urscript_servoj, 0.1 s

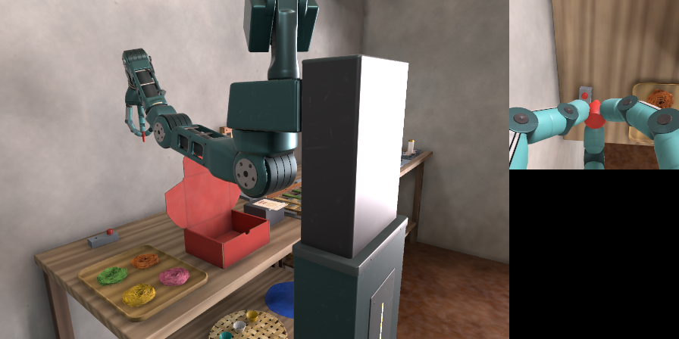R joints 4 94 52 -19 -101 -166, 678 -85 373, 11 -6 -99, -86 50 -12, 12, tips 0 -14 151, 13 7 151, -13 7 152. Torso joints 503. Base. Camera -332 512 492, 63 -74 -23, -76 -65 -3
servoj([0.0698, 1.6414, 0.9053, -0.3319, -1.7681, -2.8886])
rq_move(234)
set_thumb([0.000, -0.014, 0.151])
set_index([0.013, 0.007, 0.151])
set_middle([-0.013, 0.007, 0.152])
set_torso([0.503])
set_base([0.000, 0.000, 0.0000])

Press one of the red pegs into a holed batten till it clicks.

servoj([0.0705, 1.6414, 0.9054, -0.3310, -1.7680, -2.8883])
rq_move(180)
set_thumb([0.000, 0.022, 0.124])
set_index([-0.029, -0.017, 0.108])
set_middle([0.030, -0.018, 0.107])
set_base([0.000, 0.000, -0.1013])
